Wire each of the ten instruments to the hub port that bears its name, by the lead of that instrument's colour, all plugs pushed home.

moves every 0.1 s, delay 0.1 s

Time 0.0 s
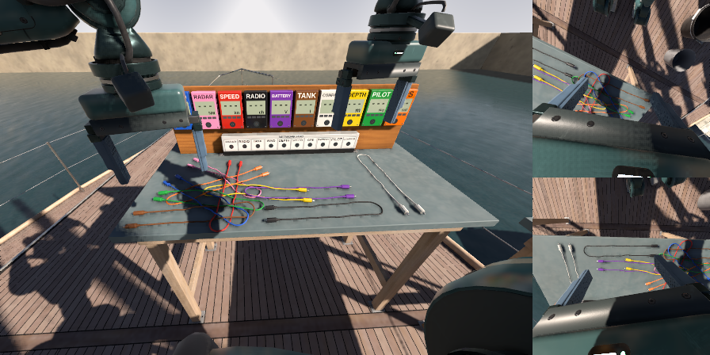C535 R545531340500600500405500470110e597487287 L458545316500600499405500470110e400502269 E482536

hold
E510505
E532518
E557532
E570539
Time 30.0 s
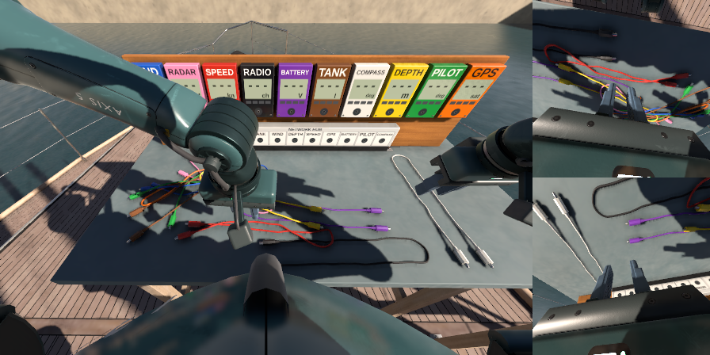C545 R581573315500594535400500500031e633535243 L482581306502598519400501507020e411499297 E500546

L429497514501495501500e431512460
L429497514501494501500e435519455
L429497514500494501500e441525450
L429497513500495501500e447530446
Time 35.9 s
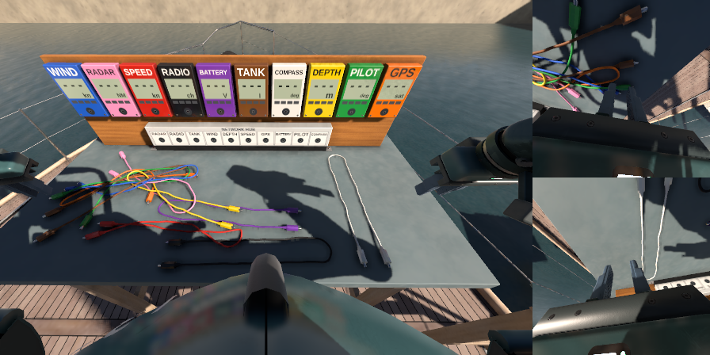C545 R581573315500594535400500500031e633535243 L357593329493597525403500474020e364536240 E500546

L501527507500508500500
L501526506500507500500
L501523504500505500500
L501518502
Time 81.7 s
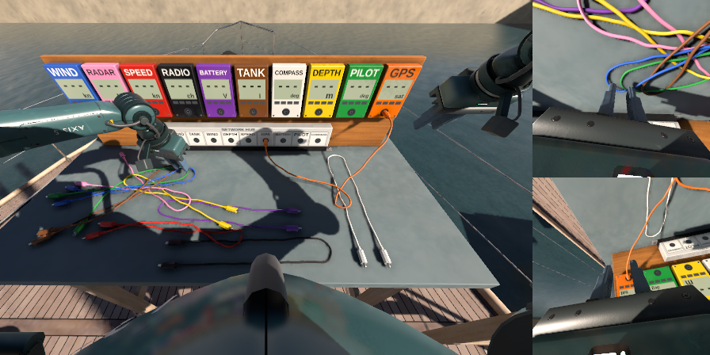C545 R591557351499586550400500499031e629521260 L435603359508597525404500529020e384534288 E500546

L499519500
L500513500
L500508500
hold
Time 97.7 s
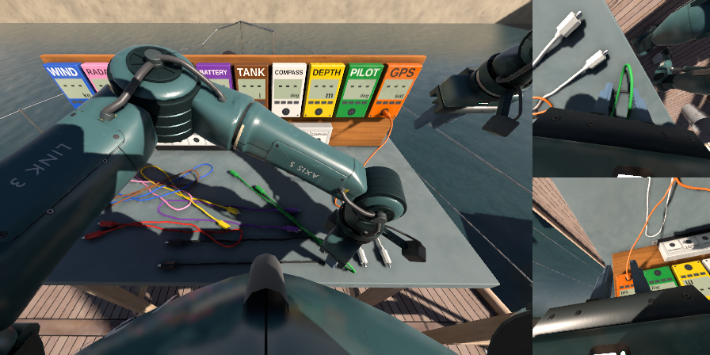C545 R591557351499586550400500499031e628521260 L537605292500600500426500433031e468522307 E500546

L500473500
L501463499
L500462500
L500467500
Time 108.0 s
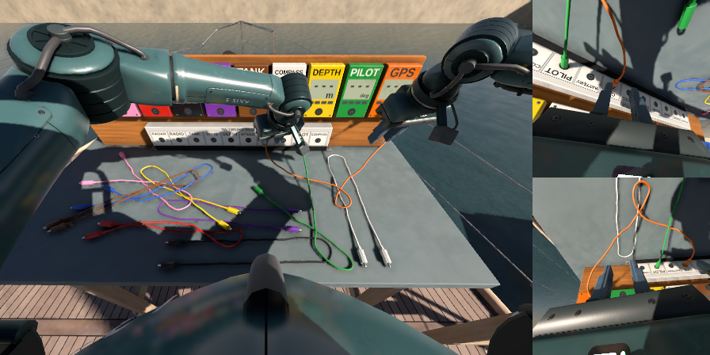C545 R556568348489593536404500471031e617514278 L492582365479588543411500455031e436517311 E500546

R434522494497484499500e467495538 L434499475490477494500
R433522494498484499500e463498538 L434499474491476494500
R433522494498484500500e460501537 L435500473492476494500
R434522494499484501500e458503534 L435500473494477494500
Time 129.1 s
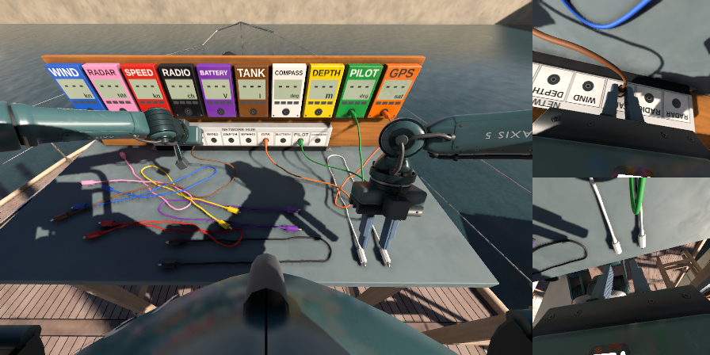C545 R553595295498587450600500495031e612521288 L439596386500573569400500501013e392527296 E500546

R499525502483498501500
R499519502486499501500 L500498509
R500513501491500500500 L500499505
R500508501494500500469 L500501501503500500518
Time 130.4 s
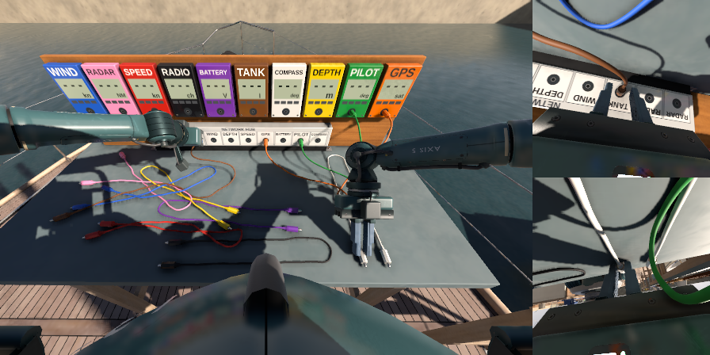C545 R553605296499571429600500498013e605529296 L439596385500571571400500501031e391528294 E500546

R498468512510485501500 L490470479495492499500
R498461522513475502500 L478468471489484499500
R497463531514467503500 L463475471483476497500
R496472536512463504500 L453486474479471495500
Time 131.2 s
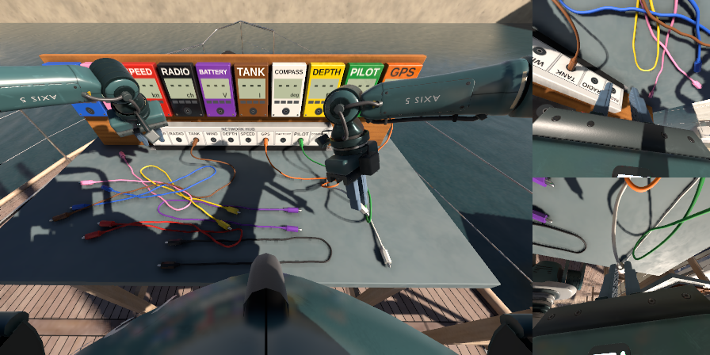C545 R550583318534588468569500573013e593515301 L411581365478592533418500443031e383518283 E500546

R496494539502458504500e488495505 L446509462495467496500e479505473
R496496538501457503500e489495505 L447513462498468498500e480507472
R495498537500457501500 L454516467500472500500e483509475
R496500536500457499500 L463517473501477502500
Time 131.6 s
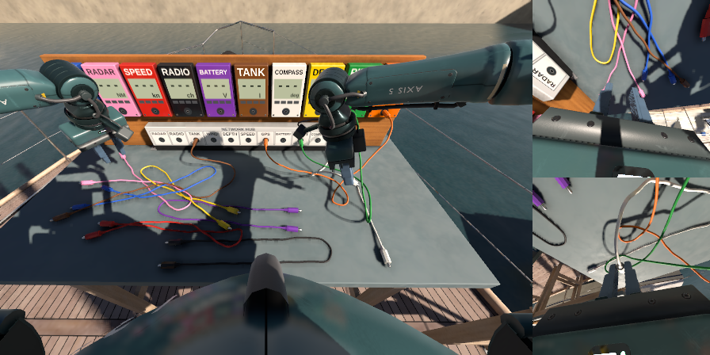C545 R549581334541591494515500599013e589513303 L389586350471595516453500412031e374522272 E500546

R496503535501457497500 L477515483501485503500
R496503535502457495500 L488512491501491504500
R496505533504458493500 L495507497
R496507532505458492500
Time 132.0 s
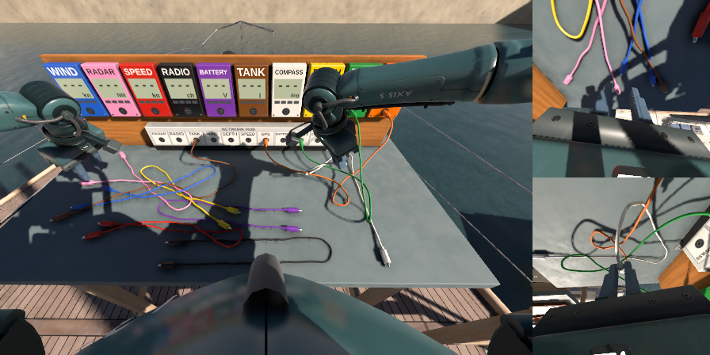C545 R547582349542588521456500590013e587514304 L381591343465593511471500404031e372524269 E500546

R496508531507458492500e508500496
R496509532509458493500e513501494
R496511533511459494500
R496514534512461495500
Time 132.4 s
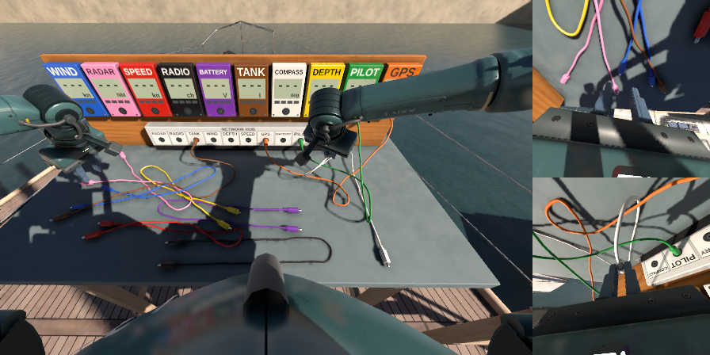C545 R545585362529580552413500549013e592515302 L381591343465593511471500404031e372524269 E500546

R497517533510466497500
R498517531508473499500
R499514524505483500500
R500510516503491500500
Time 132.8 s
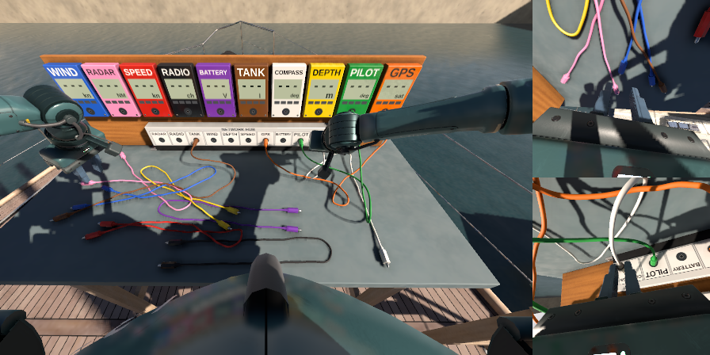C545 R544592375504571570400500506013e597521300 L380592343465593511471500404031e372524269 E500546

R500505508
R500502503500499501500
hold
hold
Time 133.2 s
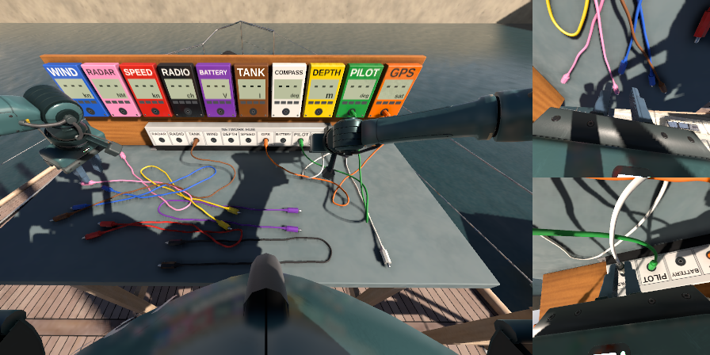C545 R544594379500570571400500501013e597522300 L381592343465593511471500404031e372524269 E500546

hold
R501501503
R501502507500501500500
R500502508
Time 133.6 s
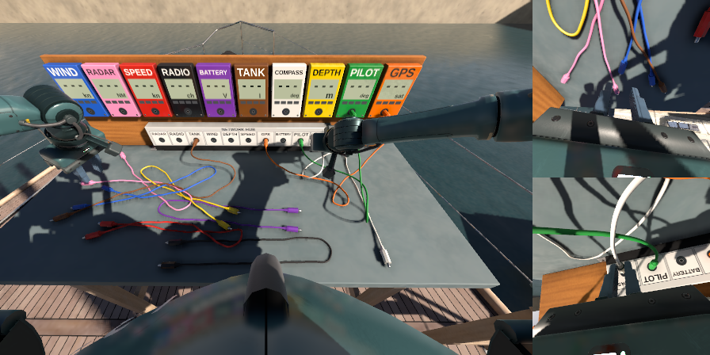C545 R544594380501570571400500501013e597523301 L381591343465593511471500404031e372524269 E500546

R500500508
R500499508
R500500508
R499500508
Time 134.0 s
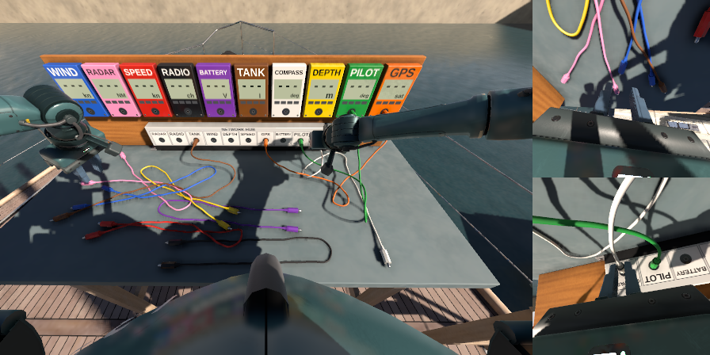C545 R544594383501570571400500502013e595523302 L381591343465593511471500404031e372524269 E500546

R500500508
hold
hold
hold
R501500507
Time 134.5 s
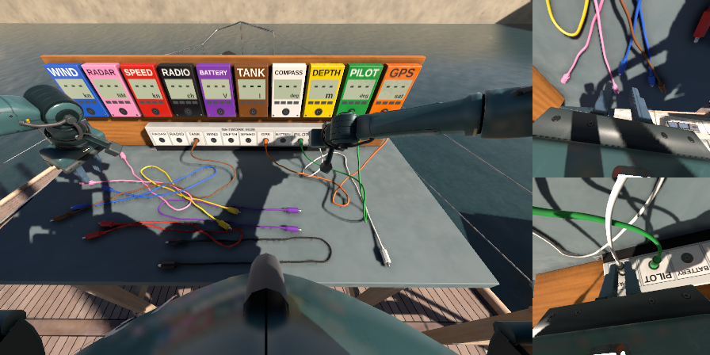C545 R544594385501570571400500501013e594523303 L381591343465593511471500404031e372524269 E500546

R501499509
R501499511
R501499513
hold
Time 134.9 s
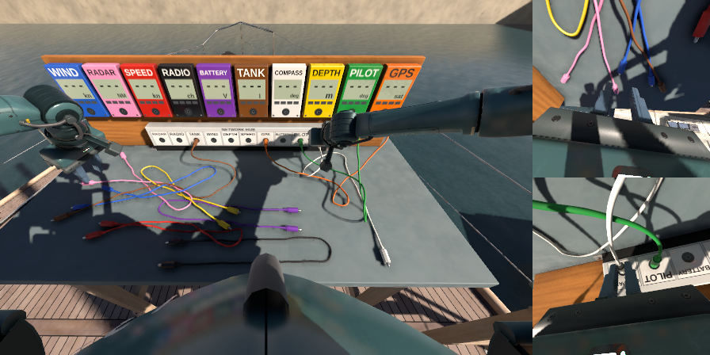C545 R544594386501571570400500502013e593523303 L381591343465593511471500404031e372524269 E500546

hold
L502511502502502507500
L503522502504503515500e503510509
R500499509 L505528502506504518500e504515512
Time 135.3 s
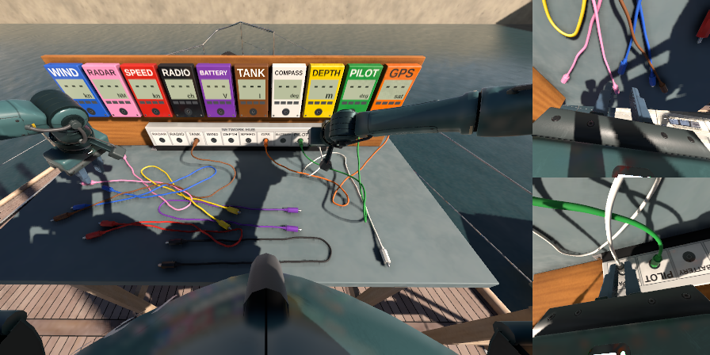C545 R544594386501571570400500502013e593523303 L381595344456589515469500405031e373525271 E500546

L504528502506504518500e507515516
L502524502506503516500e507515515
L501520502505501513500e507515514
R501499506 L500513501503500509500e504511508
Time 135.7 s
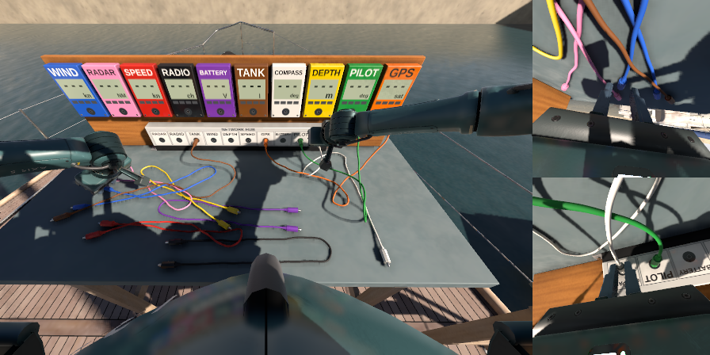C545 R544594386501571570400500502013e593523304 L382605344438575523465500406031e375532277 E500546

R500499503502500500518 L500509501502500505469e505506508
R500499502 L500504501501500503500e501502502
hold
hold
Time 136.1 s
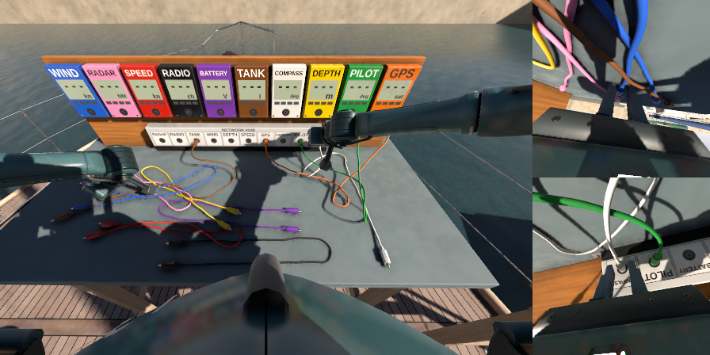C545 R544594386501570571400500502031e593523303 L382607343433570524465500406014e376533278 E500546

hold
hold
hold
hold
R500493497 L501494501499501498500
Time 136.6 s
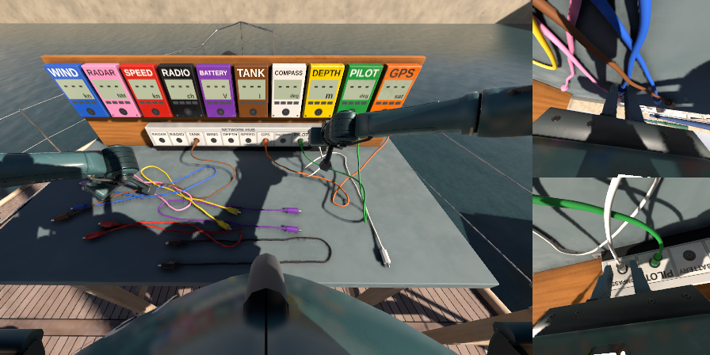C545 R544594386501570571400500502031e594524303 L382607344433570525465500406013e376533278 E500546

R500483491499502500500 L503483502499503497500
R498469481496508500500e501475493 L512466507498507495500
R496461472491515501500e493469495 L524456511497512493500
R492463470485523503500e483470500 L538456518496518492500
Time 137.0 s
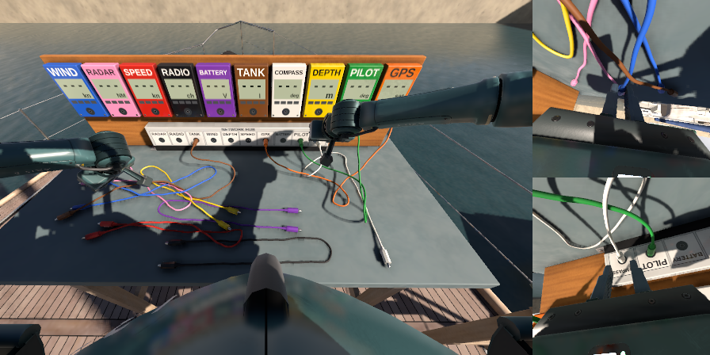C545 R543583379508574567401499512031e594515301 L388595346441575529456500410013e375529275 E500546

R489470471481530505500 L548465522495522493500
R487477471479533507500 L555475526495525495500
R486482470480534509500 L557483527497527496500
R486486469484536510500 L558491526499528498500e517491520
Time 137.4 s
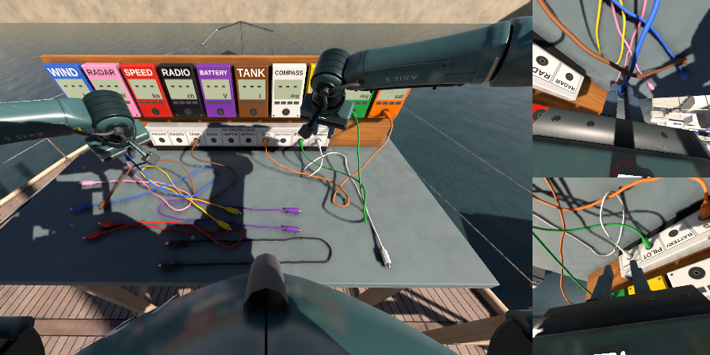C545 R538573367523590537416499554031e584508303 L409583356459582541428499430013e379524281 E500546

R485489467488537510500 L559497524500529500500e517494520
R486493464492537509500 L560504521503530502500e518497520
R486496461494538508500 L560509519506529502500
R486499459497539505500e496491497 L559516519509528502500
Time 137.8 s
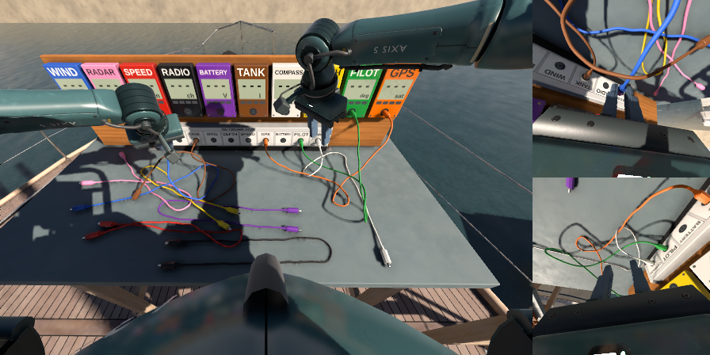C545 R532569352523597512455499590031e580506303 L434584365479579557406500466013e387522289 E500546

R485501458499539502500e495489497 L555520520510527502500
R485503457500538499500e492490498 L542523523509522502500
R485505458500537498500e490491499 L529523524507516501500
R488507463499533495500 L515519521504510500500
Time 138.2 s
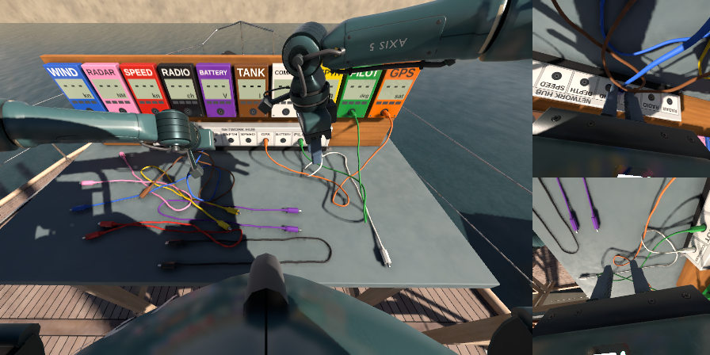C545 R526570334525597498508499600031e577502302 L452593374497571570400499497013e394527297 E500546

R490508470498527494500 L505512515
R493508481498518494500 L500506508
R496507490498510495500 L500502503500500500500
R499505496499505497500
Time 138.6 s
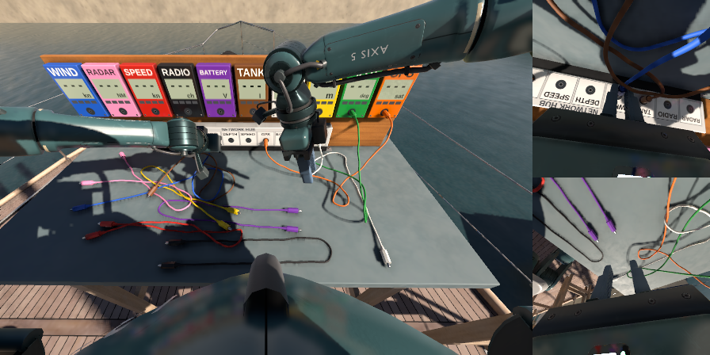C545 R523573326531594488536500593031e572501304 L454596378500570571400500501013e396530299 E500546

L499500500
hold
hold
hold
L500500504
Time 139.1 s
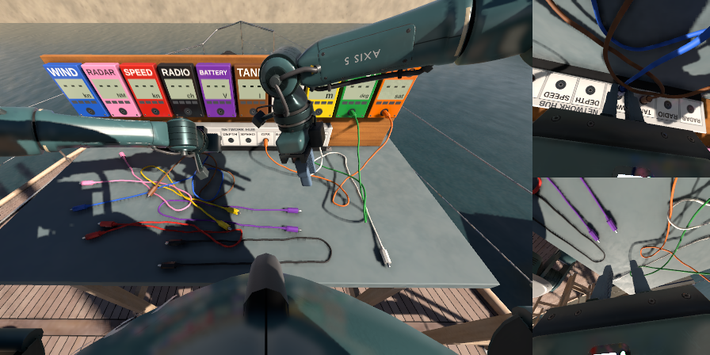C545 R523574325532594488538500593031e571501304 L454596378500571571400500501013e396530298 E500546

L500499507
L500499508
L500499508
L500500508
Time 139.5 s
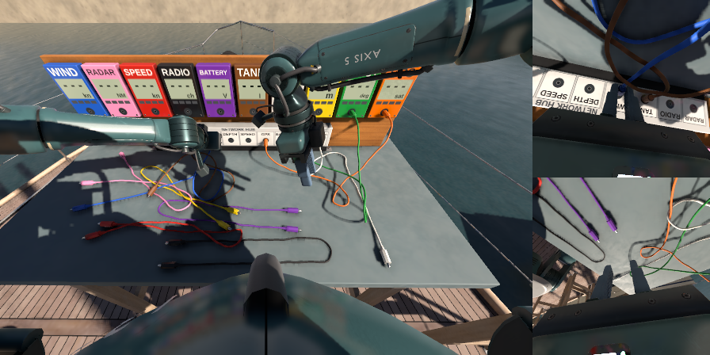C545 R523574325532594488537500593031e571501304 L454596382500571571400500501013e397530299 E500546

L500500508
L499500508
L499499508
hold
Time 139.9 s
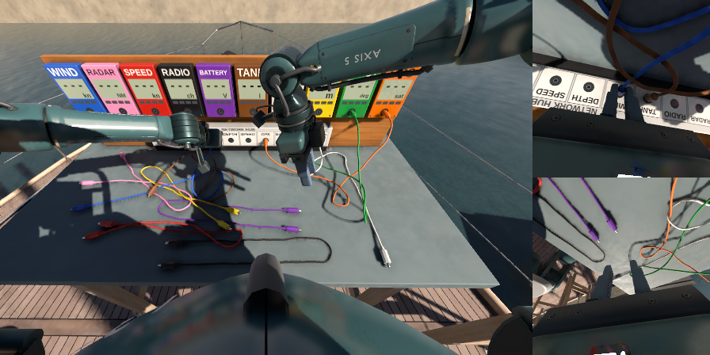C545 R523574325532594488537499593031e571501304 L454596384501571570400500501013e399530301 E500546

L499499505
hold
hold
L498499507
L497499510
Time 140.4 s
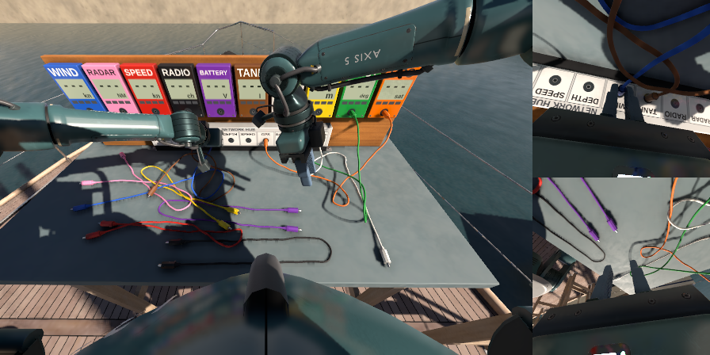C545 R523574325532594488537499593031e571501304 L454596384501571570400500501013e399530301 E500546

L497499512
L497498513
hold
hold
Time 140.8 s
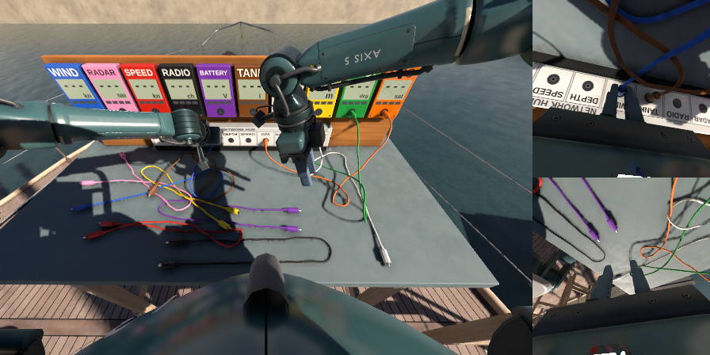C545 R523574325532594488537499593031e571501304 L454596386501572569400500502013e400530302 E500546

L498498510503499500500
L498498509
L498500505
L497501501502500500518
hold
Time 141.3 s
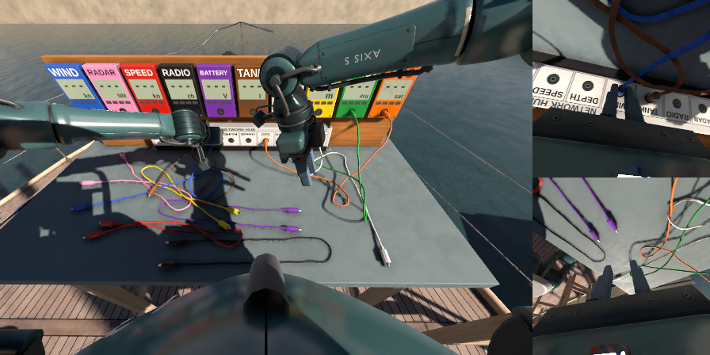C545 R523574325532594488537500593031e571501304 L454596386501571570400500501013e399530301 E500546

L499501500
hold
L501499499
L500492496500499500500
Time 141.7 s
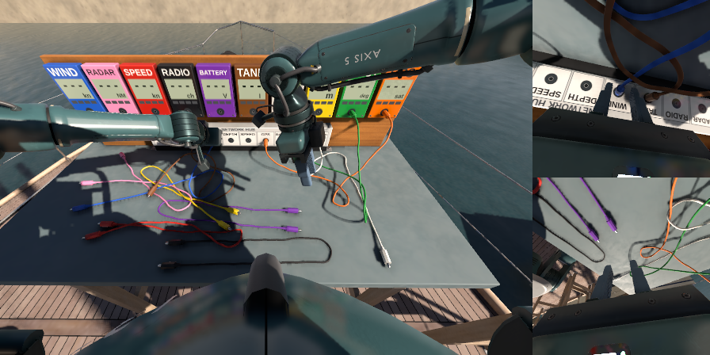C545 R523574325532594488537500593031e571501304 L453596386501571571400500501031e399530301 E500546

L499482491500497500500
L498470481496489500500
L495464473492479499500
L492467473487471497500
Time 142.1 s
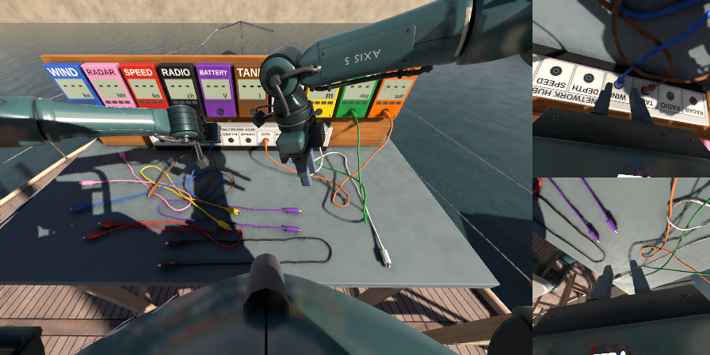C545 R523574325532594488537500593031e571501304 L453588380494573568400500491031e399524299 E500546

L489475476483466494500
L488480479482463492500
L487483480483461490500e516488506
L487486480486461489500
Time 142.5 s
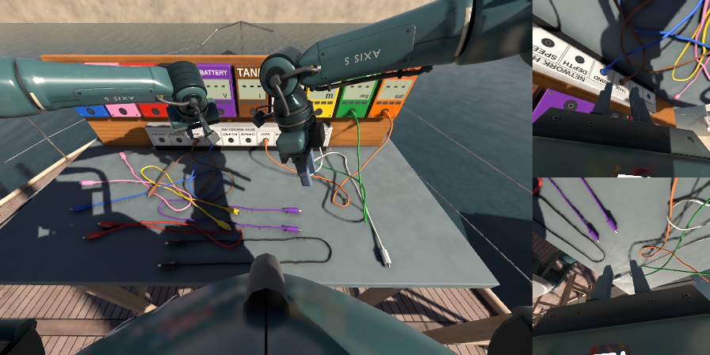C545 R523574325532594488537500593031e571501304 L448577371473587541416501445031e404518301 E500546

R499501500 L487488479489461488500
R493508500499499499500 L487490478492461488500
R486518500 L486492477494460489500
R477529499499498498500 L486495476496459490500
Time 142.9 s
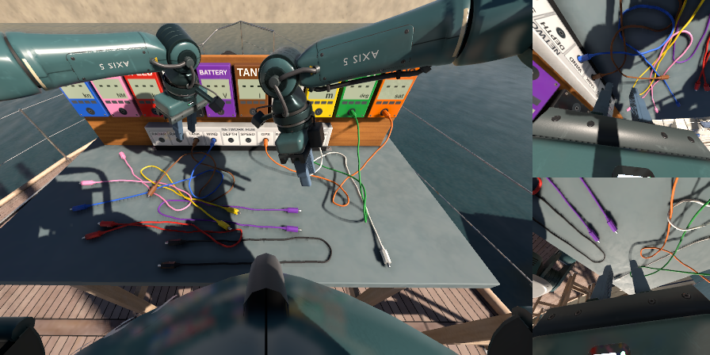C545 R521576325533594487537500593031e568503306 L443572362474596512459501409031e403517301 E500546

R472535499499498498500 L486497475498459492500
R476530499 L486499474500459494500e480499486
R485519500500499499500 L486500473501458496500e479498484
R493509500 L487500471501458497500e479500484
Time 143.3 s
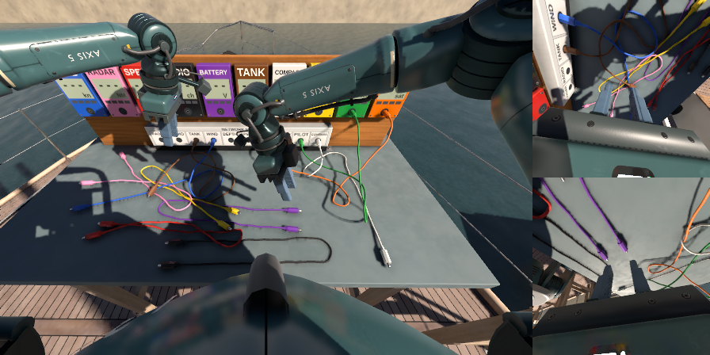C545 R512588325535593487535500594031e557511309 L437571351482598497517500401031e396517295 E500546

L486501471500458499500e479502483
L485502470499458500500e480501482
L486503470498458501500
L486504470496459503500
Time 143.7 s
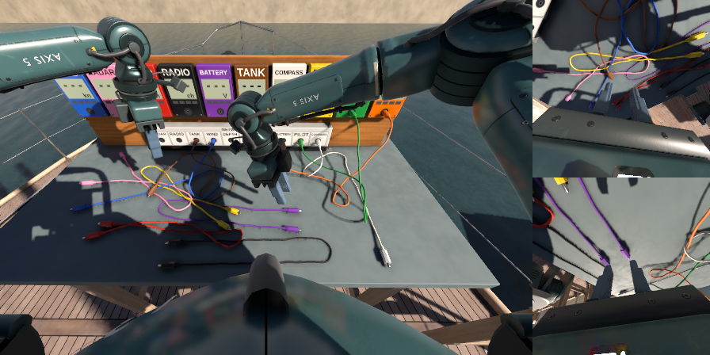C545 R511590325536593487534500594031e556511310 L431571339488599488570500428031e387517288 E500546

L486505471494460503500
L488507475492465503500
L490507480491471503500
L495507488492481502500
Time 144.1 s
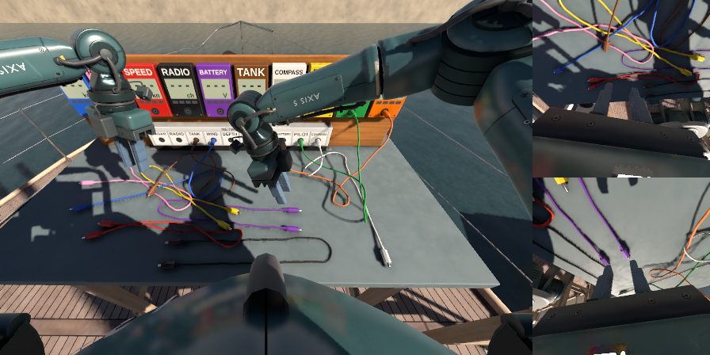C545 R511590325536593487534500594031e556511310 L426574328493596474596499474031e382520283 E500546

L497506494493489501500
hold
L500502500
hold
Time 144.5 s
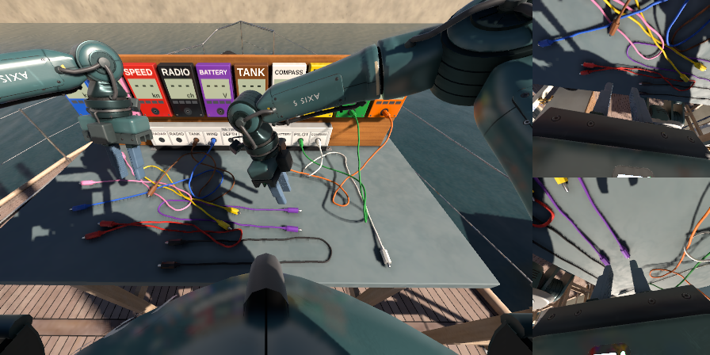C545 R511590325536593487534500594031e556511310 L424576325496594466599500488031e382521283 E500546

hold
hold
B500503500
B500509500
B500517500
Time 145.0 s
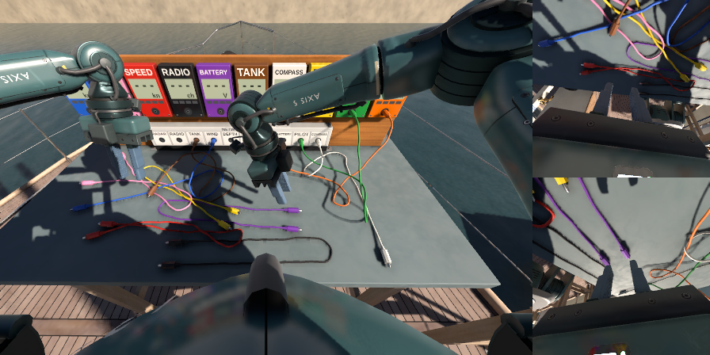C545 R511590325535593487534500594031e556511310 L424576325496594466599500488031e381521283 E500546

B500524500
B500529500
B500533500
B500535500
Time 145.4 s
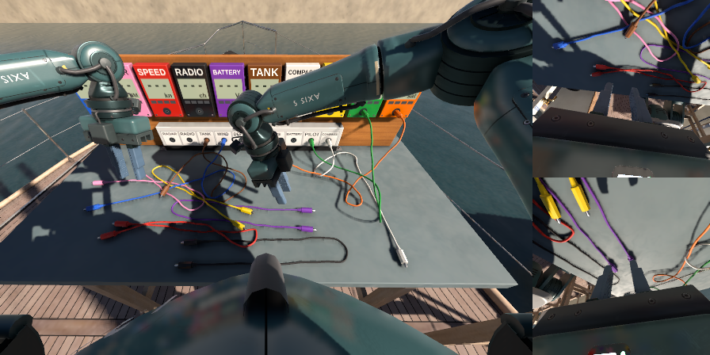C545 R511590325536593487534500594031e556511310 L424576325496594466599500488031e382521283 E500546

B500536500
B500534500
B499531500
B499526500
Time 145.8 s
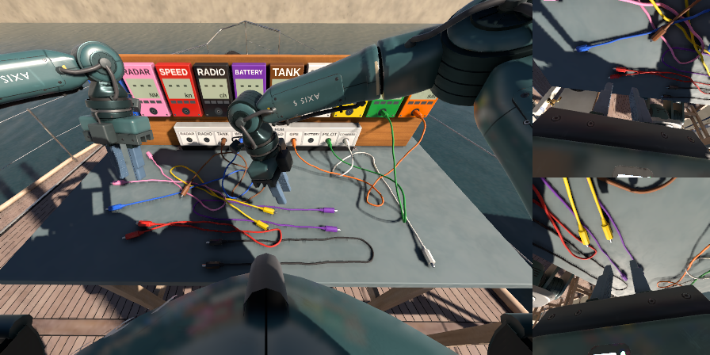C545 R511590325536592487534500594031e556511310 L424576325496594466599499488031e382521283 E500546

B500521500
B500515500
R501500500
hold
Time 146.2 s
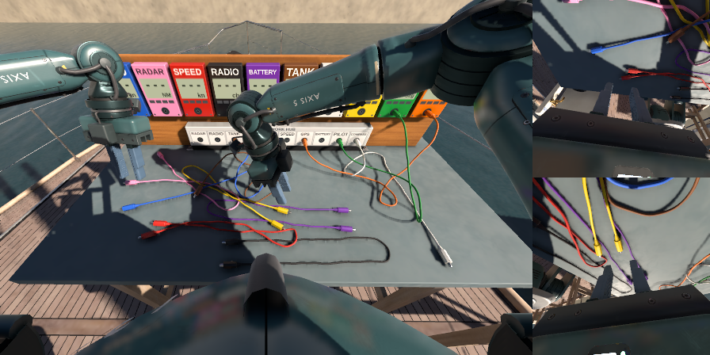C545 R511590325536592487534500594031e557511309 L424576325496594466599499488031e382521283 E500546

hold
hold
hold
hold
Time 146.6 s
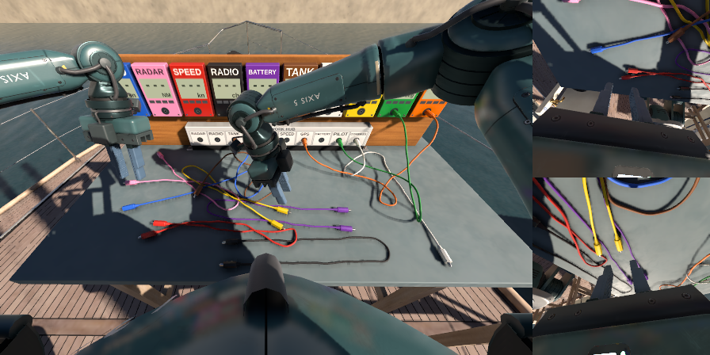C545 R511590325536593487534500594031e556511310 L424576325496594466599500488031e382521283 E500546

hold
R499510500497500493492
R497521499495500486500
R495528498493500482500
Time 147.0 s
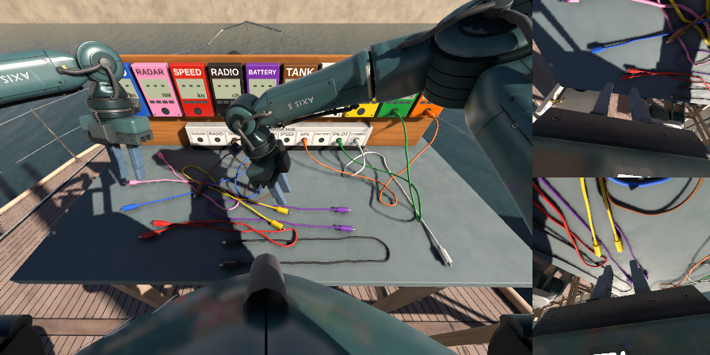C545 R510593325544588484534500594023e550515311 L424576325496594466599500488031e382521283 E500546

R496527498493500482500
R498524499494500484500
R499519499496500487500
R500513500498500491500
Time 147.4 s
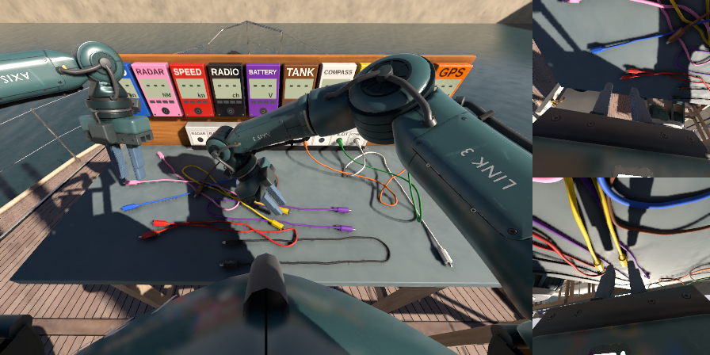C545 R509603325563574476535500594023e534528310 L424576325496594466599500488031e382521283 E500546

R500508499499500495500
R500505500499500498500
hold
hold
